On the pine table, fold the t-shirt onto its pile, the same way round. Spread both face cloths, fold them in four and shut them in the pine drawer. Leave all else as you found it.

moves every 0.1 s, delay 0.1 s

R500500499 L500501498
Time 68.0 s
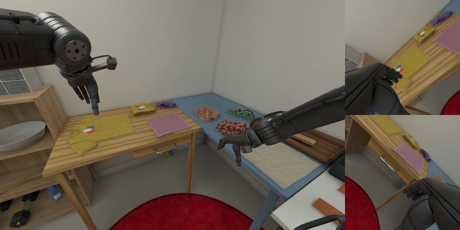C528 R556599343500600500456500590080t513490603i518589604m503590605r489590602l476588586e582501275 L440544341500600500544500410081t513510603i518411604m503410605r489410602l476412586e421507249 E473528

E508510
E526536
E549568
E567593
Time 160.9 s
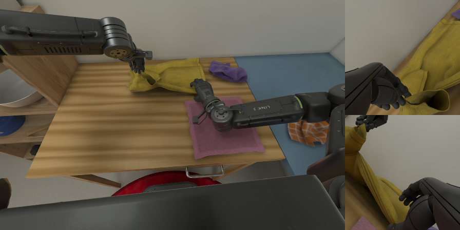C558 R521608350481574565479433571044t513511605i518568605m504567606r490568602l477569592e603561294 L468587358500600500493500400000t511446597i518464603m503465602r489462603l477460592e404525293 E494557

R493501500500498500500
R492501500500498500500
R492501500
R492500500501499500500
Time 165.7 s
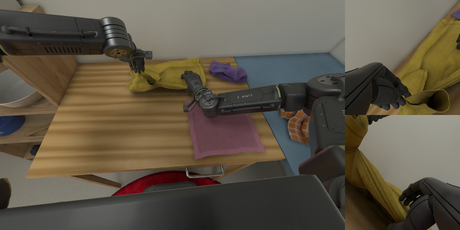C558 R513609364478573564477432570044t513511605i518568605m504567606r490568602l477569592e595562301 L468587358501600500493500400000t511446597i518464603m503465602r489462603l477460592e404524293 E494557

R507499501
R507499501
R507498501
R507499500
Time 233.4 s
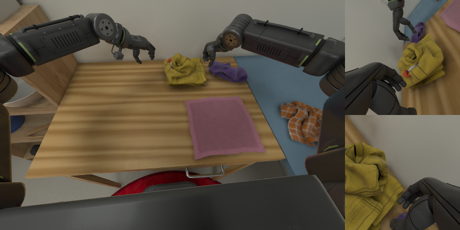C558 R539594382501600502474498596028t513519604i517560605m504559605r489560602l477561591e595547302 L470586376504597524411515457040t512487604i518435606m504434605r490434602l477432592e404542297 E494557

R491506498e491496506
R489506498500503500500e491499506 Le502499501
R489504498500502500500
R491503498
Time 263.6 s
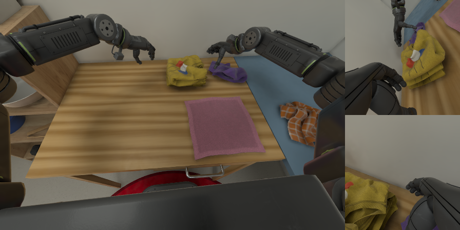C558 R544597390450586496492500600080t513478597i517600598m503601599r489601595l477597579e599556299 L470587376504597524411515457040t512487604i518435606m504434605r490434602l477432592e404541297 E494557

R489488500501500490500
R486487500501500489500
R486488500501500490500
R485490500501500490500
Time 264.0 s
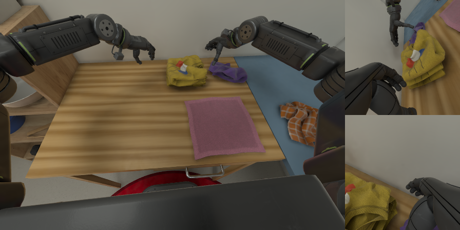C558 R541592390460592496492500600080t513478597i517600598m503601599r489601595l477597579e597552301 L470587376504597524411515457040t512487604i518435606m504434605r490434602l477432592e404541297 E494557

R487492499501500492500
R489494499501500493500
R492496499
hold
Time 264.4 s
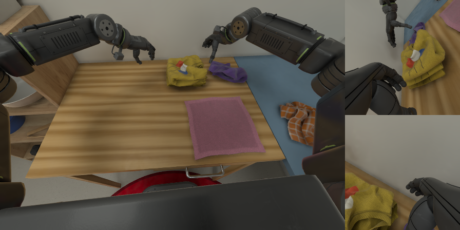C558 R538590390469595497492500600080t513478597i517600598m503601599r489601595l477597579e594549303 L470587376504597524411515457040t512487604i518435606m504434605r490434602l477432592e404541297 E494557

hold
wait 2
Rt500501501i500499501
Rt500503503i500496503m500497502r500499501
Rt500507505i500491506m500494504r500496503l500499501
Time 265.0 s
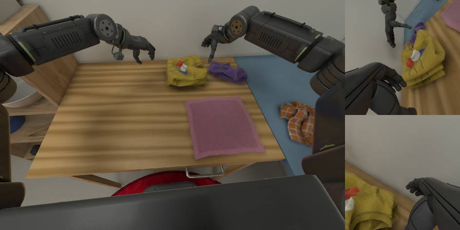C558 R537589390470595497492500600080t513478597i517600598m503601599r489601595l477597579e593548304 L470587376504597524411515457040t512487604i518435606m504434605r490434602l477432592e404541297 E494557

Rt501509505m500492505r500492505l500495504
Rt500509504i500492504m500491505r500494504l499494505
Rr500494504
Rt499503501r500495503l500496503
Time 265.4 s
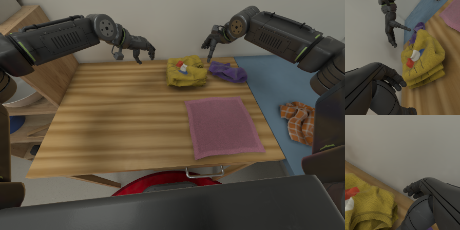C558 R537589390470595497492500600080t513486602i517591603m503593604r489595599l476593582e593548304 L470587376504597524411515457040t512487604i518435606m504434605r490434602l477432592e404541297 E494557

Rl501497502
Rt499501500i500499500m500498500r500496501l501497502
R500500499500500499500t500506501i500494501m500493500r500492500l500494503
R499500499t500512501i500489501m500488500r500488500l500491505
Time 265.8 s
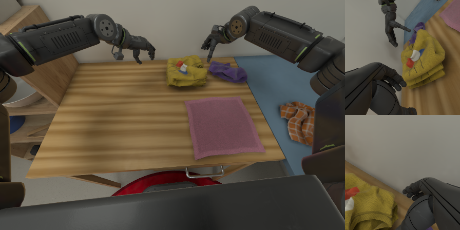C558 R537589390470595497492500600080t513490603i517588604m503589605r490589602l477588586e593548304 L470587376504597524411515457040t512487604i518435606m504434605r490434602l477432592e404541297 E494557

R498500499500500498500t500516501i500486501m500488500r500488500l500492504
R497501499t500513500i500488500m500488500r500488500l500494503
R497501499500500498500t500512500i500489500m500488500r500488500l501492502
R496501499500500497500t500512500i500489500m500488500r500488500l500489502
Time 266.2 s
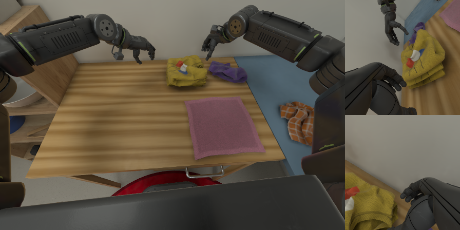C558 R537589390472596497492500600058t513505604i517574605m503576605r490576602l476580590e592548304 L470587376504597524411515457040t512487604i518435606m504434605r490434602l477432592e404541297 E494557

R496501499500500497500t500513500i500488500m500488500r500488500l500489501
R495501499500500497500t500511500i500488500m500488500r500488500l500488500e493493504
R496501499500500497500t500510500i500488500m500488500r500488500l500489500e494494503
R496501499500500496500t500509500i500488500m500488500r500488500l500489500
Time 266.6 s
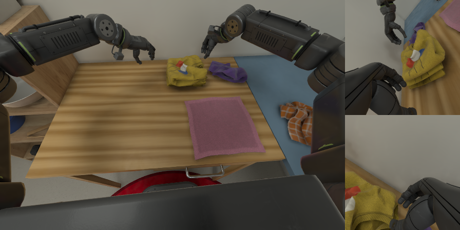C558 R535590391475597497492501600027t513520605i517559606m503559605r490559602l477564592e591547305 L470587376504597524411515457040t512487604i518435606m504434605r490434602l477432592e404541297 E494557

R495500499499500496500t500509500i500494500m500494500r500495500l500488500
R495501499499500496500t500503500i500495500m500495500r500495500l500495500
R495501499t500504500l500495500
R496501500500500497500t500503499i500496499m500498499
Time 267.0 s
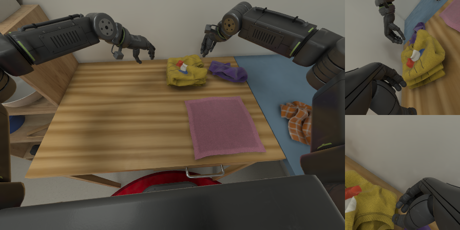C558 R534589391479598496492502600010t513528605i517550606m503550606r490551602l477553592e589545306 L470586376504597524411515457040t512487604i518435606m504434605r490434602l477432592e404541297 E494557

R496501500500500497500t500501500i500499500m500499500l500499500
R496501499500500496500t500501500l501499500
R495501499500500496500
R495501499500500496500
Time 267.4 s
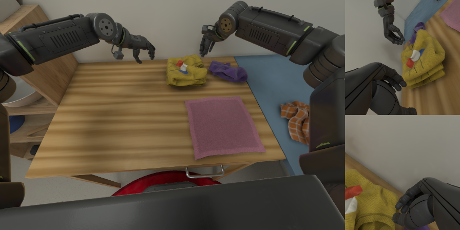C558 R533589391483598496492503600007t513529604i517548606m503549606r490549602l477551592e587544307 L470586376504597524411515457040t512487604i518435606m504434605r490434602l477432592e404541297 E494557

R495501499500500497500
R496501499499500497500
R496501499499500497500
R496501500499500497500
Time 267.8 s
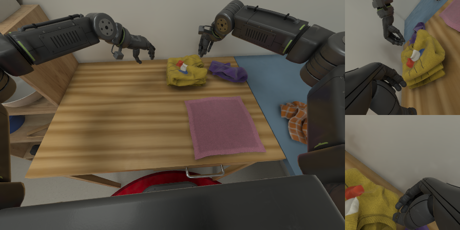C558 R532590391486599495492504600006t513530605i517549606m503549606r490549602l477551592e585544308 L470586376504597524411515457040t512487604i518435606m504434605r490434602l477432592e404541297 E494557

R496501500500500497500
R496501499500499497500
R497501499
R498501499500500498500
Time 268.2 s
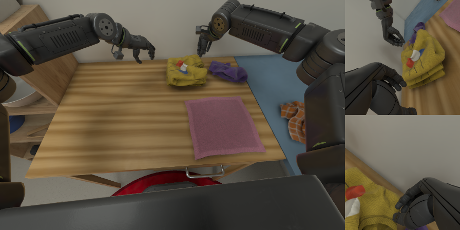C558 R531590391489599495492505600006t513530605i517549606m503549606r490549602l477551592e583543309 L470586376504597524411515457040t512487604i518435606m504434605r490434602l477432592e404541297 E494557

hold
hold
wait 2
R499502498
R499503498
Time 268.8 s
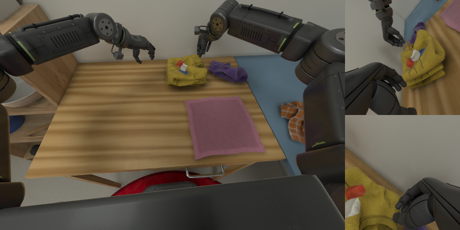C558 R530590391491599494492505600006t513530605i517549606m503549606r490549602l477551592e582543310 L470586376504597524411515457040t512487604i518435606m504434605r490434602l477432592e404541297 E494557

R500506499500500499500
R500507499
R500508499
R499508499
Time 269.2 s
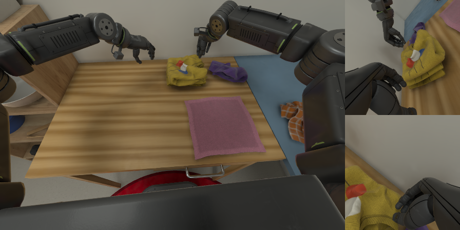C558 R530591391491599494492505600006t513530605i517549606m503549606r490549602l477551592e582544310 L470586376504597524411515457040t512487604i518435606m504434605r490434602l477432592e404541297 E494557

R499508499500500499500
R499507499
R500507499
R500508499
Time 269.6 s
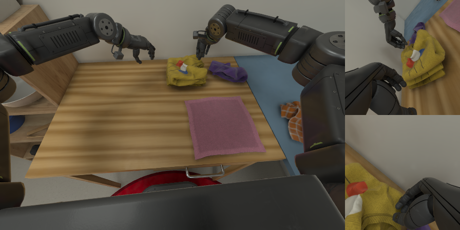C558 R530594391492600494492505600006t513530605i517549606m503549606r490549602l477551592e582545310 L470586376504597524411515457040t512487604i518435606m504434605r490434602l477432592e404541297 E494557

R500508499501500499500
R500508499
R499508498
R499508498500499499500
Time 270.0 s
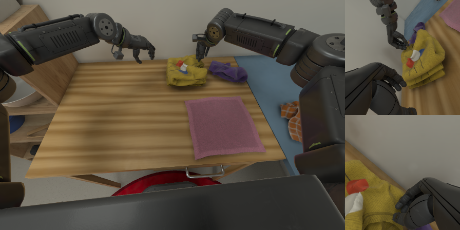C558 R530596392493600495492505600006t513530605i517549606m503549606r490549602l477551592e581546310 L470586376504597524411515457040t512487604i518435606m504434605r490434602l477432592e404541297 E494557

R500508499
R500508499
R500508499500500499500
R500508499
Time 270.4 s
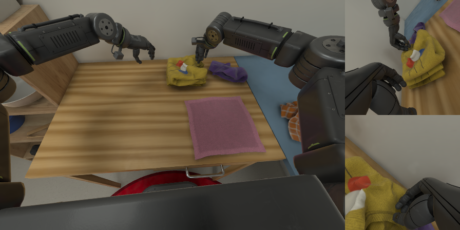C558 R530599391494600495491505600006t513530605i517549606m503549606r490549602l477551592e581547311 L470586376504597524411515457040t512487604i518435606m504434605r490434602l477432592e404541297 E494557

R500508499
R500508499500500499500
R499507499
R499506499
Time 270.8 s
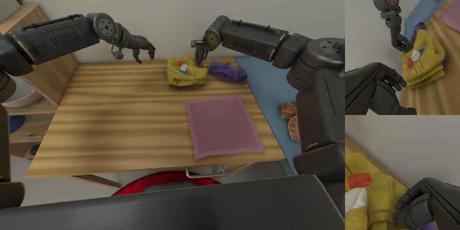C558 R530601392495600494492505600006t513530605i517549606m503549606r490549602l477551592e581548311 L470586376504597524411515457040t512487604i518435606m504434605r490434602l477432592e404541297 E494557

hold
hold
R500501498
hold
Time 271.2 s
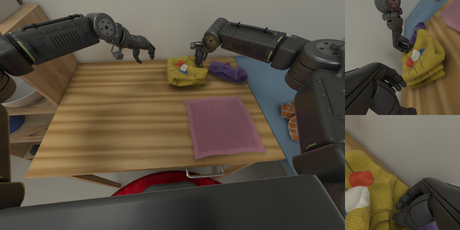C558 R530603392495600494492505600006t513530605i517549606m503549606r490549602l477551592e580549311 L470586376504597524411515457040t512487604i518435606m504434605r490434602l477432592e404541297 E494557

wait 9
R500500500
hold
R500501502
R500501503
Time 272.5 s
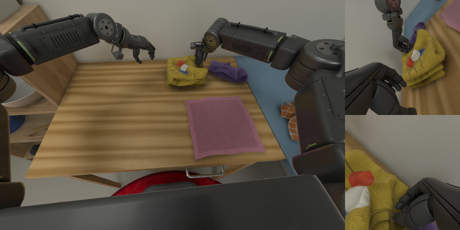C558 R530603392495600494492505600006t513530605i517549606m503549606r490549602l477551592e580549311 L470586376504597524411515457040t512487604i518435606m504434605r490434602l477432592e404541297 E494557

R500501504
R500500505
R500500506e492497503
R501500506
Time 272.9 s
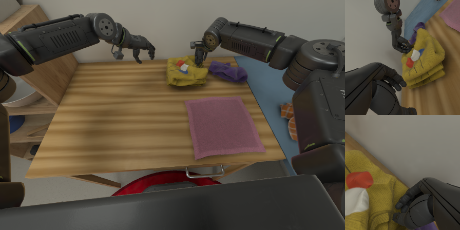C558 R530603393495600494491505600006t513530605i517548606m503549606r490549602l477551592e579549311 L470586376504597524411515457040t512487604i518435606m504434605r490434602l477432592e404541297 E494557

R501500506
R501501506
R500501506
R501500507
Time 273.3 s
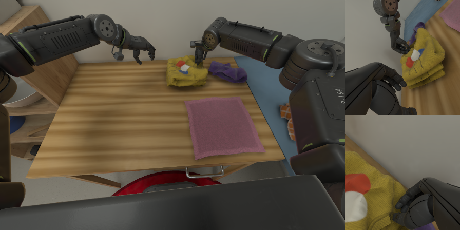C557 R532603397495600494491505599006t513530605i517548606m503549606r490549602l477551592e580549315 L473586378504597524411515456040t512487604i518435606m504434605r490434602l477432592e407541298 E494557

R501500507
R501500507
R500501506
R500501506
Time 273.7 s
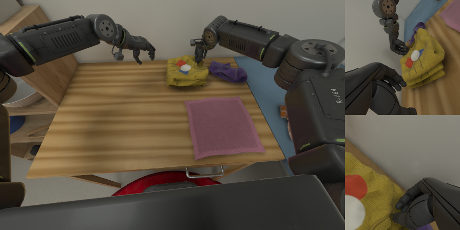C557 R533603400495600494491505599006t513530605i517548606m503549606r490549602l477551592e577549316 L473586378504597524411515456040t512487604i518435606m504434605r490434602l477432592e407541298 E494557

R500500506501501500500
R500500505
R500500504
R501500503
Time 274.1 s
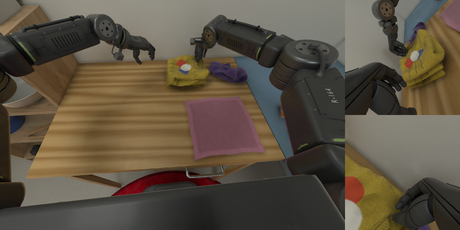C557 R533603403495600495491505599006t513530605i517548606m503549606r490549602l477551592e575550317 L473586378504597524411515456040t512487604i518435606m504434605r490434602l477432592e407541298 E494557

hold
R500500500
hold
hold
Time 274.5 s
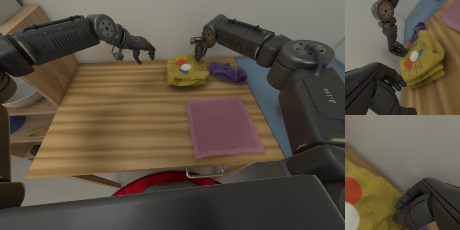C557 R533603404495600495491505600006t513530605i517548606m503549606r490549602l477551592e574550317 L473586378504597524411515456040t512487604i518435606m504434605r490434602l477432592e407541298 E494557

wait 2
R500498499
R500495499
R500490499
R500487498
R500484497501500500500
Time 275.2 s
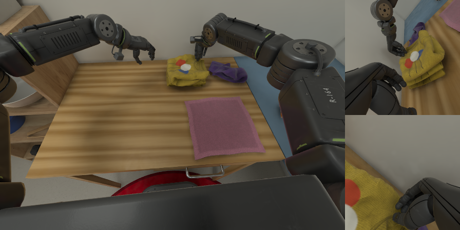C557 R533601404495600495491505600006t513530605i517548606m503549606r490549602l477551592e574550317 L473586378504597524411515456040t512487604i518435606m504434605r490434602l477432592e407541298 E494557

R500482497
R500482496
R500483496501500500500
R500485493502499500500
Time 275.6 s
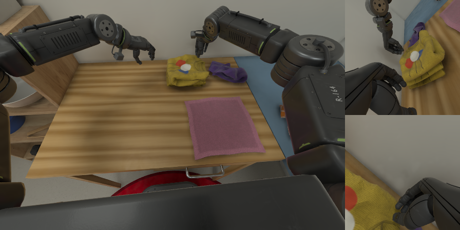C557 R533596404495600496491504600006t513530605i517548606m503549606r490549602l477551592e575547317 L473586378504597524411515456040t512487604i518435606m504434605r490434602l477432592e407541298 E494557

R501487489
R501487484502500500500
R502488480e517488493
R501490477501500500500
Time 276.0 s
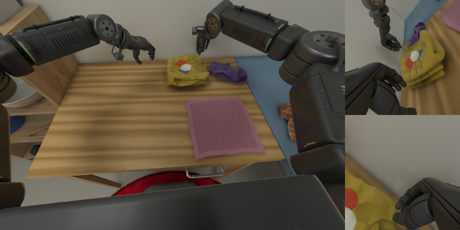C557 R533591401496600498491502600006t513530605i517548606m503549606r490549602l477551592e579545315 L473586378504597524411515456040t512487604i518435606m504434605r490434602l477432592e407541298 E494557

R502492476501500500500
R502495476
R502497477
R501499478
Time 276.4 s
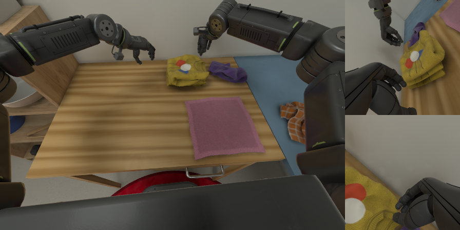C558 R531589392496600500492500600006t513530605i517548606m503549606r490549602l477551592e583542309 L470587376504597524411515457040t512487604i518435606m504434605r490434602l477432592e404541297 E494557

R501500479
R501501479
R501502479
R501502480
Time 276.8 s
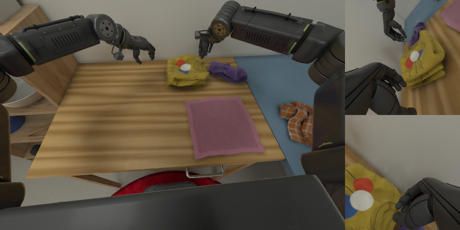C558 R531588385496600500492500600006t513530605i517548606m503549606r490549602l477551592e588542307 L470587376504597524411515457040t512487604i518435606m504434605r490434602l477432592e404541297 E494557

R500503482
R500503486
R500503489
hold
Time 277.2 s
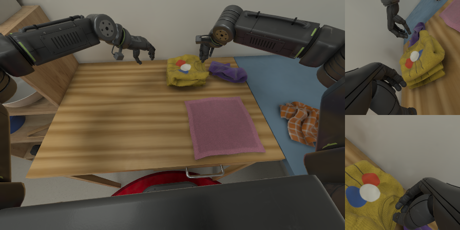C558 R531589380496600500492500600006t513530605i517548606m503549606r490549602l477551592e591542304 L470587376504597524411515457040t512487604i518435606m504434605r490434602l477432592e404542297 E494557

hold
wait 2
R500501498
R499502498
R499504496
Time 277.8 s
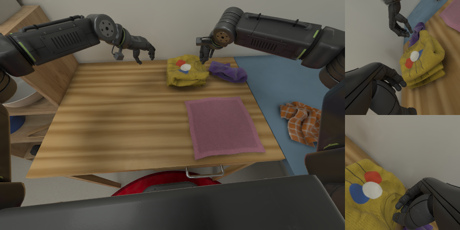C558 R532589378496600499492500600006t513530605i517548606m503549606r490549602l477551592e592542304 L470587376504597524411515457040t512487604i518435606m504434605r490434602l477432592e404541297 E494557

R499505496e499497500
R499506495
R499506495
R499507495501500501500
